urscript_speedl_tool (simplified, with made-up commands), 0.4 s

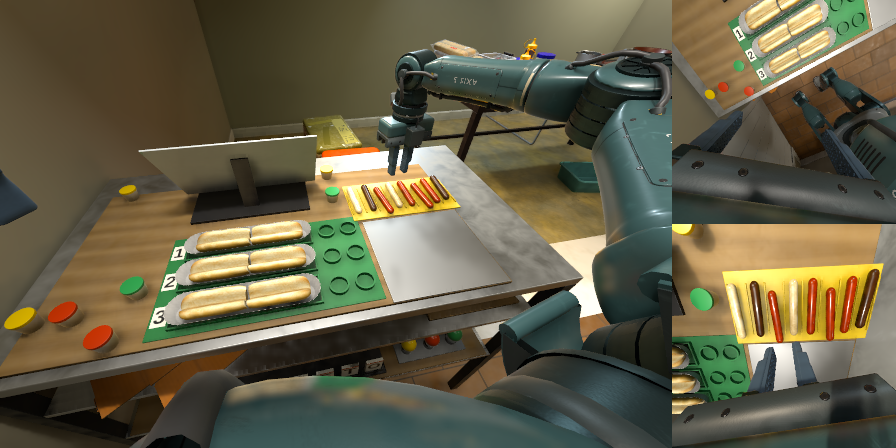R 149 341 546, 0 100 -1, 93 1 37, 24. L -258 102 155, 1 100 1, 87 -1 -49, 110. Base. Head -24 44. Camera 476, 0 70 72, 100 0 0

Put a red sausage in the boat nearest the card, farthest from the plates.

right: speedl(in_tool([0.044, 0.136, 0.125, -0.01, -0.01, 0.40]), a=5)
right: rq_move(200)
left: speedl(in_tool([0.000, 0.000, 0.000, 0.00, 0.00, 0.00]), a=5)
left: rq_move(0)
set_base([0.000, 0.000, 0.000])
set_head([0.00, 0.00])
